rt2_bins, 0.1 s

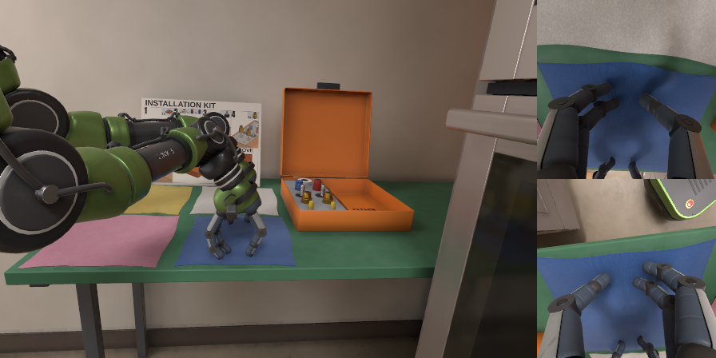R 576 1 18, 0 1 -100, -79 61 1, 36, tips 0 -30 145, 12 30 147, -12 15 147. L 684 140 18, 0 0 -100, 79 -61 0, 32, tips 0 26 145, 12 -29 147, -12 -17 147. Base. Camera 225 -473 343, 65 71 -27, 74 -67 5

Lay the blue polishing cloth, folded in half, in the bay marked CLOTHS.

0 128 128 128 128 128 128 203 128 134 126 128 123 127 128 126 126 128 128 128 128 128 128 234 128 120 125 128 135 126 128 134 125 128 128 128
